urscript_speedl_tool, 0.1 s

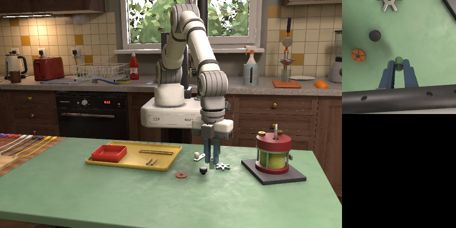R 113 361 892, 0 100 0, 87 0 -49, 15. Base. Camera 438, -1 24 97, 100 2 0

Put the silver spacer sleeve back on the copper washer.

speedl(in_tool([0.078, 0.103, -0.217, -0.01, -0.02, -0.92]), a=5)
rq_move(255)
set_base([0.000, 0.000, 0.00])
